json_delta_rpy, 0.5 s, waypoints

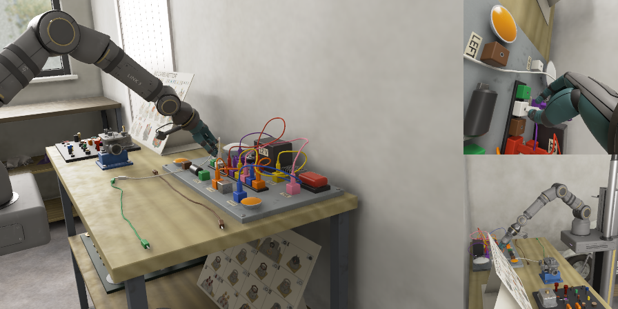R 649 129 65, 39 -36 -85, 66 75 -2, 6, tips 13 26 104, 13 53 104, 5 36 62. Base. Camera 137 -942 378, 45 85 -26, 87 -48 -6

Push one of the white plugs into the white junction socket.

{"arm": {"position": {"x": 7.8, "y": -7.6, "z": -1.4}, "rotation": {"roll": 8.5, "pitch": 7.9, "yaw": 11.6}, "grip": 0.12, "thumb": {"thumb_x": -0.4, "thumb_y": -3.1, "thumb_z": 0.8}, "index": {"index_x": -0.6, "index_y": 1.6, "index_z": 0.7}, "middle": {"middle_x": 0.0, "middle_y": 0.1, "middle_z": -0.9}}, "base": {"forward": -0.1, "left": 0.0, "turn_left": 0.0}}
